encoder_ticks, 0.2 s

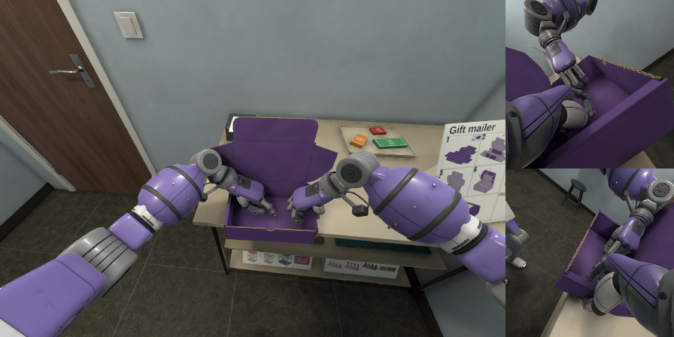R joints 65 40 -57 96 72 -71 -43, 460 -125 846, 3 -19 -98, 10 98 -19, 16, tips 14 32 123, 25 63 124, 4 65 120, -13 76 121. L joints 57 20 -38 74 77 -74 -69, 488 31 820, 0 -15 -99, 3 99 -15, 0, tips 33 -78 94, 29 -111 121, 5 -40 64, -10 -37 59. Torso joints 468. Base. Camera 148 7 1358, 70 6 -72, 9 -100 0
2784,2506,1403,3142,2863,1239,1558,16,14,32,123,25,63,124,4,65,120,-13,76,121,2692,2276,1614,2888,2926,1205,1263,0,33,-78,94,29,-111,121,5,-40,64,-10,-37,59,468,0,0,2048

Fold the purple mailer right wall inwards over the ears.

2784,2505,1403,3141,2862,1239,1559,0,18,49,121,21,49,118,5,54,116,-14,65,121,2694,2275,1606,2885,2912,1205,1267,0,33,-78,95,28,-97,125,5,-41,64,-10,-38,59,468,0,0,2048
